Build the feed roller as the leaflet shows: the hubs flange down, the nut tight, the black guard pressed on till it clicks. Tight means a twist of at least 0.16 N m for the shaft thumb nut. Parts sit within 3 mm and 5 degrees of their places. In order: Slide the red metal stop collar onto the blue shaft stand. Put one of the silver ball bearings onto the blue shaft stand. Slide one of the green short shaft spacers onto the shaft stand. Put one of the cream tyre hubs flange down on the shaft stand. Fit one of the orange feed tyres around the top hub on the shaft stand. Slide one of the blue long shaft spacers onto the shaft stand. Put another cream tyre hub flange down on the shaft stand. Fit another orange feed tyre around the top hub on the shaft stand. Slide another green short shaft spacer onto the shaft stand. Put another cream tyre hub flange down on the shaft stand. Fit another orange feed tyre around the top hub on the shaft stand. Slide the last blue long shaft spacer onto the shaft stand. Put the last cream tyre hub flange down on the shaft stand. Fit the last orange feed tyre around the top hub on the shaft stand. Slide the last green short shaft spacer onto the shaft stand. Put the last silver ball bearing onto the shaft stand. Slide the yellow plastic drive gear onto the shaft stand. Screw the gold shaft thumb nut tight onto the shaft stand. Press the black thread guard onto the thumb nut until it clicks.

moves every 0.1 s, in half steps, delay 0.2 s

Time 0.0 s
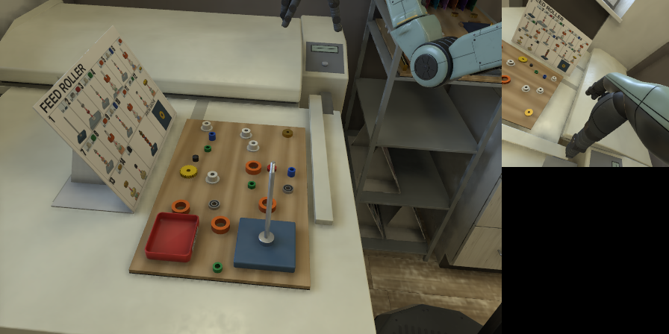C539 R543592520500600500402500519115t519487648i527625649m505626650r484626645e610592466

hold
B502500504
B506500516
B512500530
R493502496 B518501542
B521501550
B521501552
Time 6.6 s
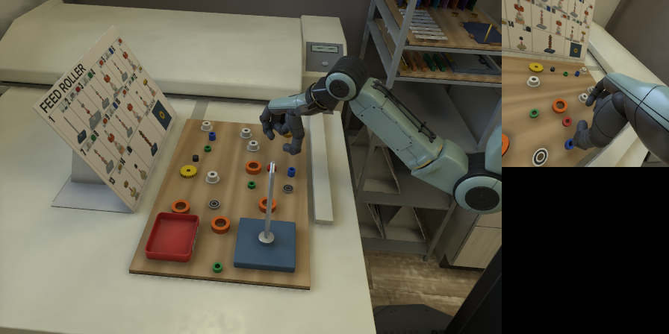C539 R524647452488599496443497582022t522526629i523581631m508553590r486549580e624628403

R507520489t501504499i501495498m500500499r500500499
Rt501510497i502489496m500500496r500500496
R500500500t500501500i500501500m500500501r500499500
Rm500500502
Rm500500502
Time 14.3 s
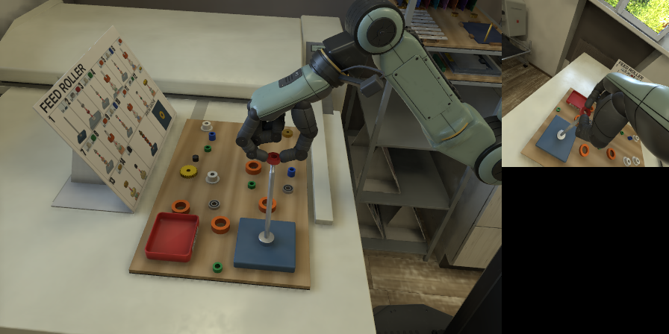C539 R514603387496599488400496502007t523537628i524573631m508553579r486550571e614601397

R500518500
R500524500498500500500
R502524500
R502524500496500501500
R502528500489500501500
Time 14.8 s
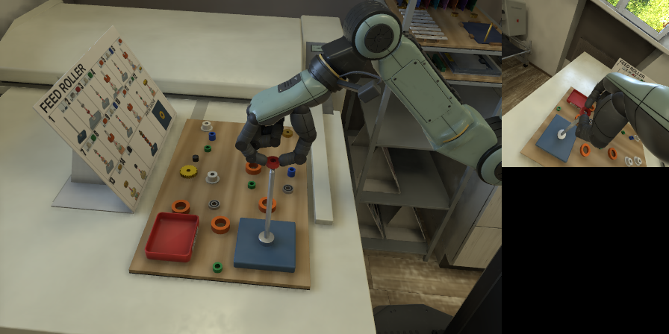C539 R514607388496599487400497502007t523537628i524573631m508553580r486550571e616602397

R500544502483498502500
R499564504479498501500
R500580502485500500500i501496498m500500501
R500592500t500503499m500501500
R500598500t500504499i501495498m500501499r500500499
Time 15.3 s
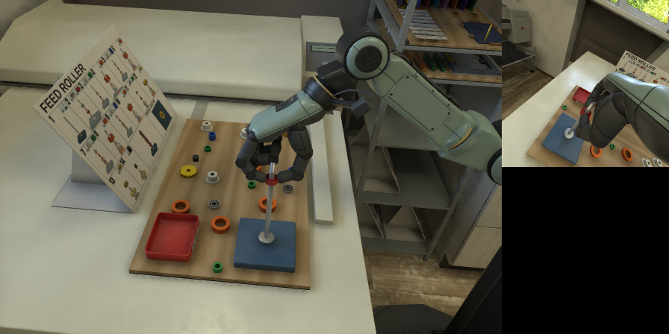C539 R514620388497597474400497502007t523537628i524573631m508553580r486550571e624603398

R502598500m500501497r500501498
R502592500t501505498i501494497m500500497r500501497
R502582500t501506498m500500497
R500558500
R500534500i501494497r500500499
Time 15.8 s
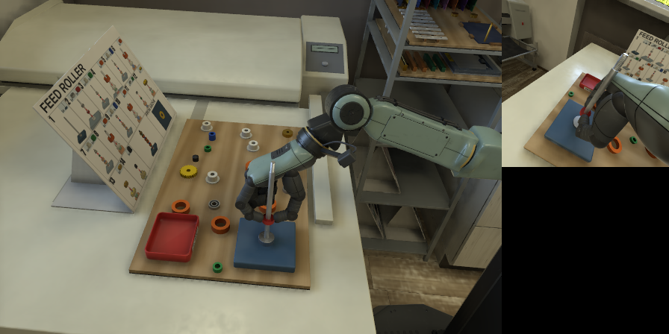C539 R514646387497596473400497502008t523537628i524573631m508554577r486551569e631604397

R500514500
Rt500504499i501495498
Rt500502499i501497498m500500501r500500501
R500500500m500500502r500499502
Rt500502499i500498499
